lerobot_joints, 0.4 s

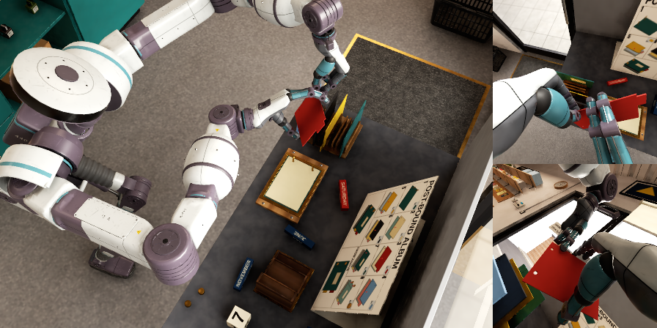R joints 141 19 -100 116 0 -75 83, 783 200 1094, 87 12 -48, 38 45 81, 119, tips 21 -18 150, 30 134 151, 6 134 153. L joints -38 129 101 84 97 -100 68, 792 278 1119, -34 -44 -83, -79 -35 51, 0, tips 22 -50 153, 25 -66 155, 9 -55 78. Torso joints 276. Base. Camera 845 -683 2372, -14 47 -87, 97 25 -1
{"right_j1.pos": 140.7, "right_j2.pos": 18.8, "right_j3.pos": -100.5, "right_j4.pos": 115.6, "right_j5.pos": 0.4, "right_j6.pos": -74.9, "right_j7.pos": 82.8, "right_grip.pos": 100, "right_thumb_x.pos": 21.3, "right_thumb_y.pos": -18.2, "right_thumb_z.pos": 149.9, "right_index_x.pos": 30.0, "right_index_y.pos": 133.9, "right_index_z.pos": 151.3, "right_middle_x.pos": 5.7, "right_middle_y.pos": 133.8, "right_middle_z.pos": 152.8, "left_j1.pos": -38.4, "left_j2.pos": 129.4, "left_j3.pos": 101.4, "left_j4.pos": 83.8, "left_j5.pos": 97.2, "left_j6.pos": -99.7, "left_j7.pos": 68.3, "left_grip.pos": 0, "left_thumb_x.pos": 21.5, "left_thumb_y.pos": -50.4, "left_thumb_z.pos": 152.7, "left_index_x.pos": 24.9, "left_index_y.pos": -65.6, "left_index_z.pos": 154.9, "left_middle_x.pos": 8.8, "left_middle_y.pos": -55.5, "left_middle_z.pos": 78.1, "t1.pos": 275.5, "forward.pos": 0.0, "left.pos": 0.0, "turn_left.pos": 0.0}

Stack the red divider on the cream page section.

{"right_j1.pos": 140.7, "right_j2.pos": 18.9, "right_j3.pos": -100.5, "right_j4.pos": 115.6, "right_j5.pos": 0.4, "right_j6.pos": -74.9, "right_j7.pos": 82.8, "right_grip.pos": 99, "right_thumb_x.pos": 21.2, "right_thumb_y.pos": -11.0, "right_thumb_z.pos": 152.6, "right_index_x.pos": 30.0, "right_index_y.pos": 126.6, "right_index_z.pos": 154.3, "right_middle_x.pos": 5.7, "right_middle_y.pos": 127.2, "right_middle_z.pos": 154.5, "left_j1.pos": -38.5, "left_j2.pos": 129.5, "left_j3.pos": 101.4, "left_j4.pos": 83.8, "left_j5.pos": 97.3, "left_j6.pos": -99.7, "left_j7.pos": 68.3, "left_grip.pos": 0, "left_thumb_x.pos": 30.3, "left_thumb_y.pos": -86.5, "left_thumb_z.pos": 134.7, "left_index_x.pos": 32.7, "left_index_y.pos": -28.7, "left_index_z.pos": 134.5, "left_middle_x.pos": 8.8, "left_middle_y.pos": -55.5, "left_middle_z.pos": 78.0, "t1.pos": 275.6, "forward.pos": -0.1, "left.pos": 0.0, "turn_left.pos": 0.0}
